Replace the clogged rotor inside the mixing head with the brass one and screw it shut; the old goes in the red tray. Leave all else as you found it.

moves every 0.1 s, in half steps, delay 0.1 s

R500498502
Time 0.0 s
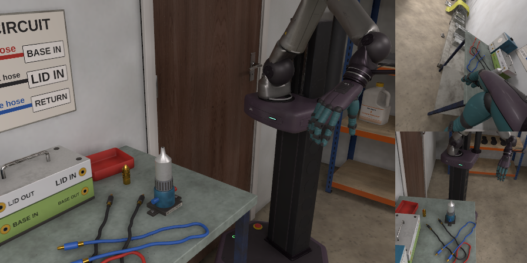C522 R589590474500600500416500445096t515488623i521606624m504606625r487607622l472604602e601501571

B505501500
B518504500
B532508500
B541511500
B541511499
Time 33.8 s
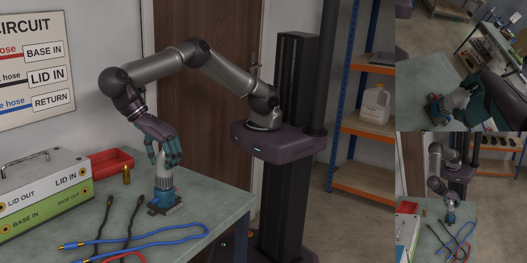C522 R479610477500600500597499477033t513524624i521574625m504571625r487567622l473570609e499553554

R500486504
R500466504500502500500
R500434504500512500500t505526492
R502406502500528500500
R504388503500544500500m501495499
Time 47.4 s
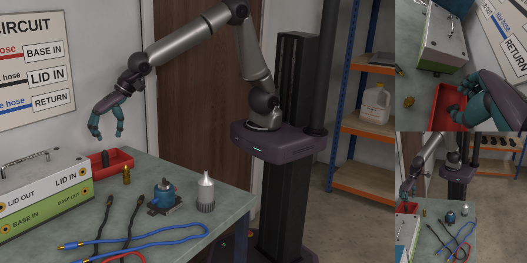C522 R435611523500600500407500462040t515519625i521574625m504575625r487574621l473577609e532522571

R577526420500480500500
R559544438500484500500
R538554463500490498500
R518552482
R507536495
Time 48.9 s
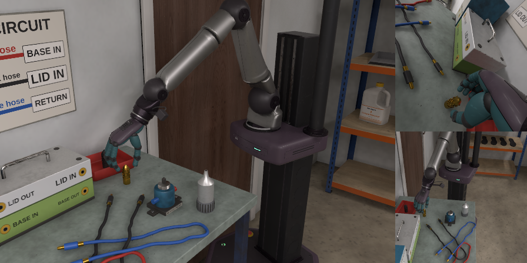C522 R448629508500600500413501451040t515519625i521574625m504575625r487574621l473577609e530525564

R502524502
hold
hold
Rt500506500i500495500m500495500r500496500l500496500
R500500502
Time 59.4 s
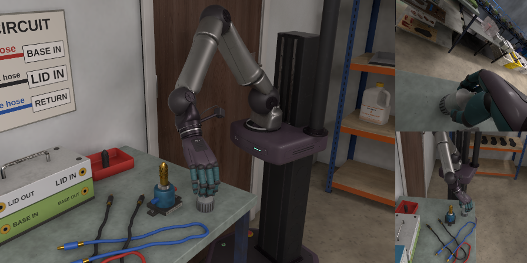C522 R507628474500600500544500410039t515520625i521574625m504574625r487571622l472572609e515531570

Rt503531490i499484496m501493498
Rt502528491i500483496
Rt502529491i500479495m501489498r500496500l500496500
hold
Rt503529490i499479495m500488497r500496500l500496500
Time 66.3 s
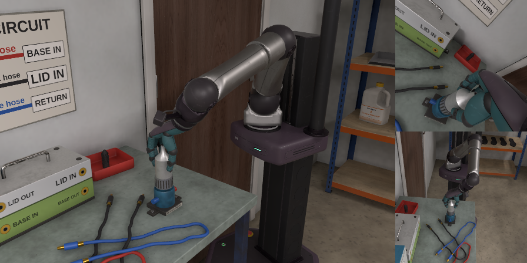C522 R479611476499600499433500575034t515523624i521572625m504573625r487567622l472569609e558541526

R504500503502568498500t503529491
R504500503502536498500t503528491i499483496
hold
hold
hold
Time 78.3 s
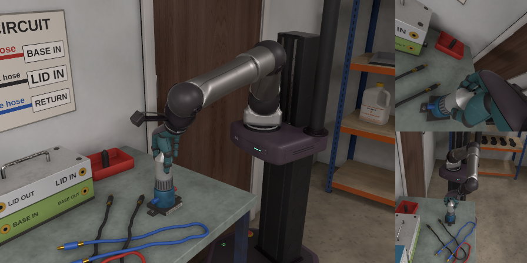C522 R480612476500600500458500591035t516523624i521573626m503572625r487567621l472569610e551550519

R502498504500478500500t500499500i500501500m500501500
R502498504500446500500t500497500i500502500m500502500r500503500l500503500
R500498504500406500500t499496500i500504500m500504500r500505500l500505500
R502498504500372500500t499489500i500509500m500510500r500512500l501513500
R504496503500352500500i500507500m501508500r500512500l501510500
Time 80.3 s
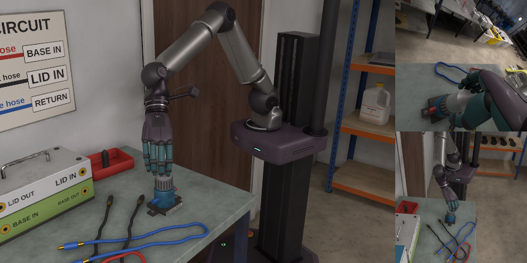C522 R480612476499600502524503403054t515512624i521582626m504582626r487581621l473584610e519528571

R495496505498342496500
R495498507498346496500t500505500i500495500m500495500r500495500l500497500
R497500506500376496500t500512500i500488500m500487500r500488500l500489500
R497500506501416496500t500512500i500487500m500487500r500488500
R499500506502476498500t500509500i500493500m500494500r500495500l500490500
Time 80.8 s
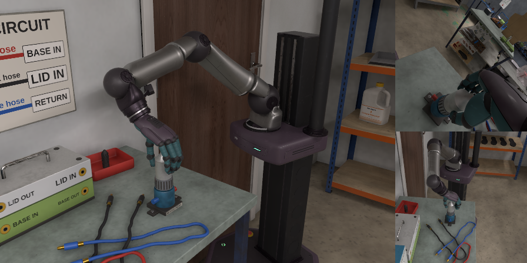C522 R480612476499600499594501467039t515519625i521574626m504573626r487573621l473577610e499549558

R501500506502530498500t500503499i500495499m500499499r500494500l500493500
R501500506500580500500t501517496i499489497m500496498
R501498506500616500500t503529491i499483495m500492497
R503498506500638500500t504534489i499481495m500491497
R503498506498650498500t505534489i499479494m501489497r500499500l500498500
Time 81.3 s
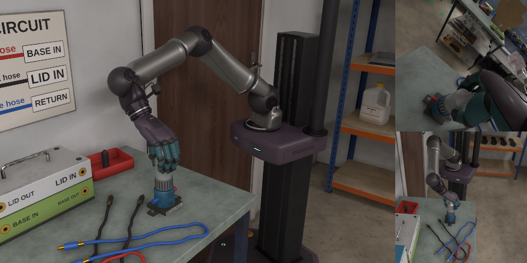C522 R480612476499600501578501438035t514521624i521572626m504571625r487566621l473568610e501546562

R503498506498654500500r500498500l500497500
R503498506498654500500t506532489
R503500506498642500500t506530491i499481495
R505500505498628500500t506527492i499482495m500490497
R504500503498618500500t506525493i499483496
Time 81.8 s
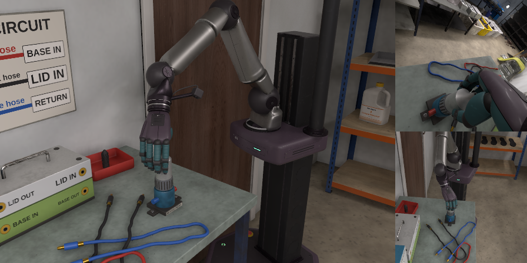C522 R480612476500600502489502401034t513522624i521572626m504571626r487564621l473565610e522526571

R504500503498610502500t506523493i499484496m500491497
R504498503498604502500t505522494
R504498503498602502500
R504498501498606502500t504524493i500481495m501490497
R504498501500614502500t504525493i500480495
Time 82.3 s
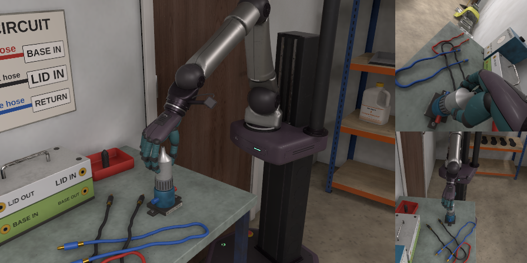C522 R480612477501600500425501433035t515523624i521573626m503572625r487564621l473565610e545521561

R504498501500624502500t503526492i500479495m501489497
R502498500500636504500t503527492
R502498500500646504500
R502498500502652504500
R502498500502654502500t503526492i498481495
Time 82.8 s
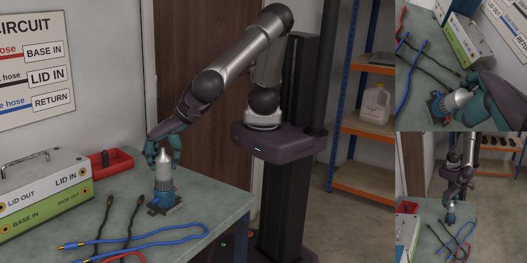C522 R480612476501600499401501515034t515522624i522572626m504571625r487564621l473565610e559528543

R502498500502654502500t504525493i498482495m500491497
R502498500502634502500t504523494i498483496
R502498502502600500500i499484496m501492498
R502498502500562500500t504522494
R502498502500532500500t503521495
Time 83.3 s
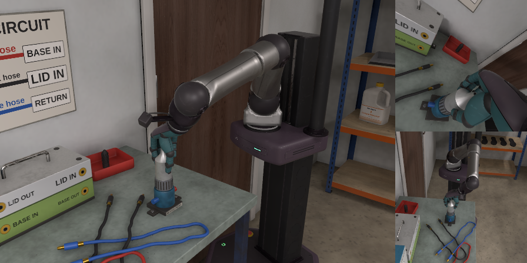C522 R480612476500600500450500586035t515522624i521572626m504571626r487564621l473565610e553547522

hold
R502498502
hold
R502498502500502500500t503522494
hold
Rt503524493i499483495
R502498502500494500500t501512498i500491499m500496499
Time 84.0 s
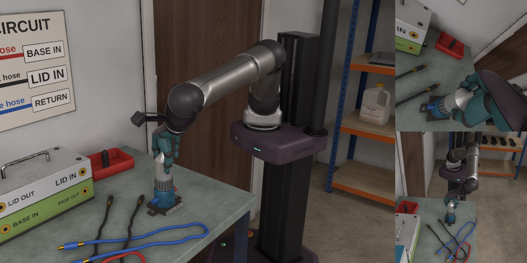C522 R480612476500600500458500591035t515522624i521572626m504571626r487564621l473565610e550550520

R500498502500480500500t500499500i500499500m500499500
R500498502500450500500t500497500i500502500m500502500r500502500l500502500
R500498504500408500500t500496500i500503500m500504500r500505500l500505500
R502498504500374500500t500491500i500509499m500510499r500517500l500513500
R505498505500354500500i500509499m500511499l500516500
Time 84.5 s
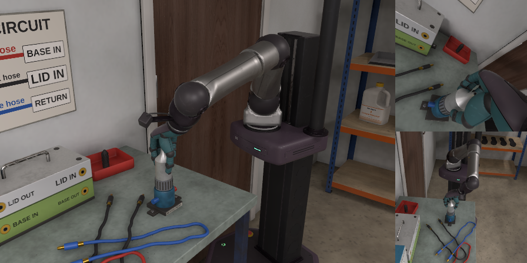C522 R479612476500600500439500580040t516519624i521575626m504574626r487566621l473567610e555545523

R505498505500346500500t499495500i500505499m500506499r500511500l500513499
R507500505500342500500m500501500r500504500
R506498503500348502500i500498500
R507498505498360502500
R504496503498374502500m500499500
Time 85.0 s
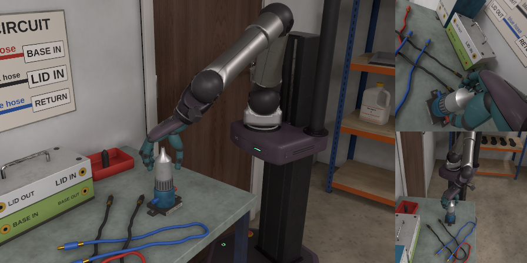C522 R480613476502600501400502490055t515512624i521582625m504582625r487581621l473584609e558526545

R501496506496386502500
R499494504496394502500
R497494506496398502500
R497492504496396502500
R497492504496392500500
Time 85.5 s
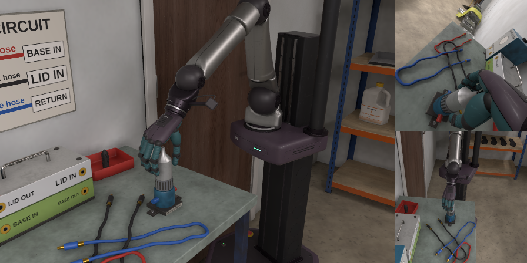C522 R481613477501600502437502422054t515512624i521581625m504581625r487581621l473584609e542521562

R497492504496386499500
R496492502496374499500
R496492502496360497500
R496492502496350497500e366592488
R495494505496344497500
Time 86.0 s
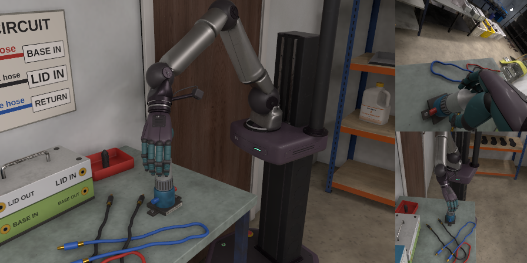C522 R480613476499600502512502401054t515512624i521581625m504581625r487581621l473584609e519528571

R495496507498342496500
R497498506500344496500t500504500i500496500m500496500r500496500l500495500
R497500506500372496500t500512500i500488500m500488500r500488500l500487500
R497502506502410498500t500512500i500488500m500488500r500488500l500487500
R499500508502448498500t500511500i500488500m500488500r500488500l500489500
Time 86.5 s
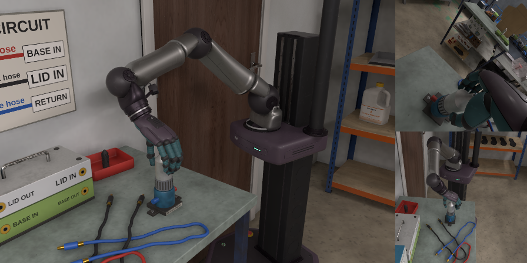C522 R480612476499600499592501460046t515516624i521576625m504577625r487577622l472578609e500549559

R499500506t500502499i500498499m500501499r500497500l500497500
Rt501515496i500492498m501498498
Rt502528491i499486496m501495497
Rt502528492i499484496m501492498
Rt503529490i499482495m501491497
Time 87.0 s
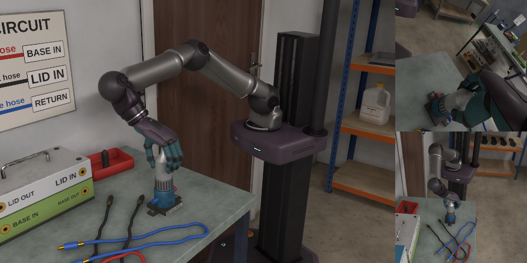C522 R479612476500600500598500481035t515522624i521573625m504572625r487568622l472570609e498555552

Rt503529491
R502498504500522500500
R502498504500550500500
R503498506500582500500
R502498504500608500500
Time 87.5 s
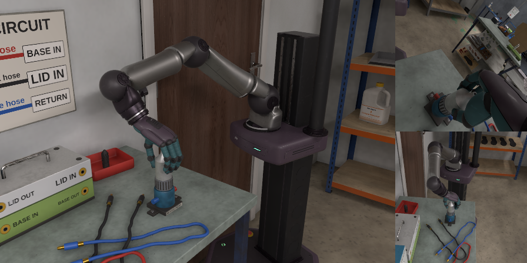C522 R479612477500600500594500467034t514523624i522572625m504572625r487568622l472570609e498553555

R502498504498624500500
R504498503498634500500
R504498503498636500500
R502500504498636500500
R502500504498636500500
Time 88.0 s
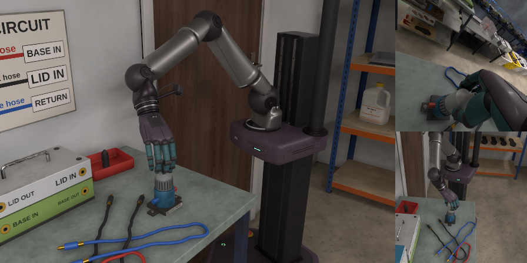C522 R480612477500600501539501408034t513522624i522572625m504572625r487568622l472570609e509535570

R502500504498634502500t506529490
R502500504498624502500
R502500504498614502500
R502500504498604500500
R502498502498598500500t506528491i499481495m500490497
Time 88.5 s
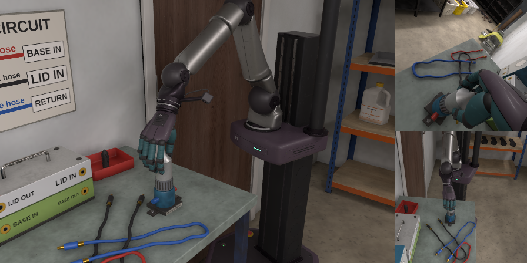C522 R480612477500600501456501410034t514524623i522573625m504573625r487568622l472570609e533522568

R502498502498594502500
R502498502500582502500
R502498502500570502500
R502498502500560502500
R502498502500556502500
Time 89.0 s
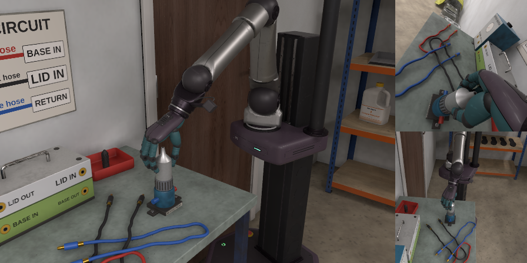C522 R480612476501600500414501449034t515524624i522573625m503573625r487568622l472570609e550521557

R502498502500554502500
R502498502500552502500
R502498502500552502500
R502498502502552502500
R502498502502550500500
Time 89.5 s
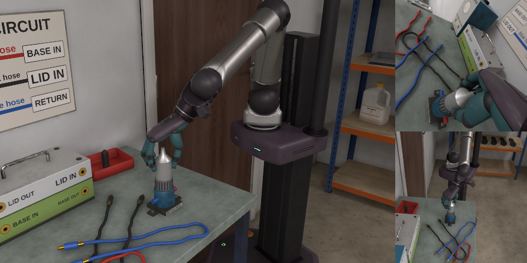C522 R480612476500600499402500482034t516524624i522573625m503573625r487568622l472570609e557524549

R502498502500550500500
R502498502500552500500
R500498502500552500500
R500498502500552500500
R500498504500552500500
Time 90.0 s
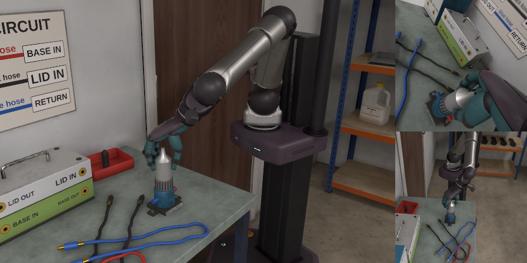C522 R480612476500600500401500517034t513524623i523573625m504573625r487568622l472570609e560529540

R500498504500552500500t509527491
R500498504500552500500
R500498504500544500500
R502498504500534500500t511527491i496480494
R502498504500524500500
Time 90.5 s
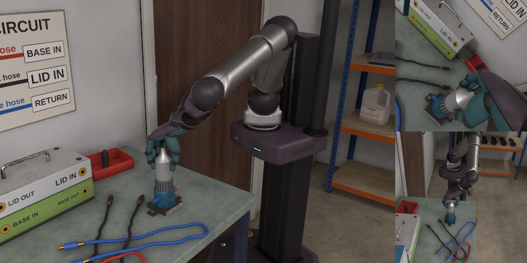C522 R480612476499600500412500547034t511524623i524573625m504573625r487568622l472570609e560535532

R502498504500520498500
R500498504500520498500
R500498504500520500500t514527491
R502498504500520500500
R502496504500520500500
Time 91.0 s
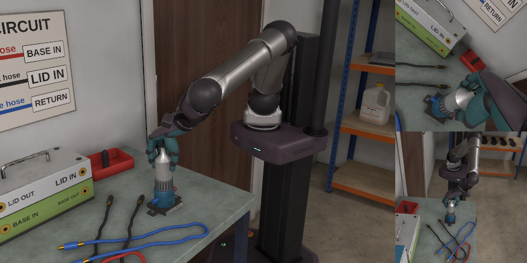C522 R480613476500600500419500558034t510524623i522573625m504572625r487568622l472570609e559538529

R500498502500520500500t516528491
R500498502500498500500
R500498502
Rt518528491
hold
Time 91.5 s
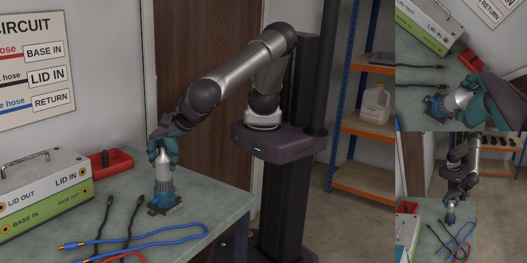C522 R480612476500600500420500560033t510524623i521573625m504572625r487568622l472570609e559539528

hold
R500498500500496500500t515525492i498483495m500493498
R498496500500492500500t507510498i499493498m500497499
R498494500498492500500t500499500i500501500m500501500r500501500l500501500
R498488500t500497500i500503500m500503500r500503500l500503500
